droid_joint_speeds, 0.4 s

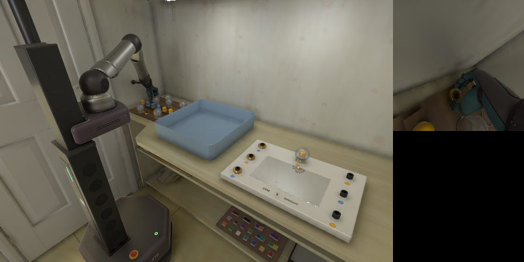R joints -23 71 19 67 -69 13 54, 623 391 23, 0 0 -100, 83 55 0, 32, tips 15 22 125, 24 68 126, 6 69 126, -9 40 66, -21 39 59. Torso joints 706. Base. Camera -314 -907 606, 64 58 -49, 65 -76 -5

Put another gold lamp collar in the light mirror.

[0.00, 0.00, 0.01, 0.00, 0.00, 0.00, -0.01, 0.85, 0.006, 0.045, -0.010, -0.003, -0.023, -0.005, -0.001, -0.022, -0.007, 0.000, 0.000, -0.011, 0.001, -0.001, -0.008, 0.000, 0.000, 0.000, 0.000]
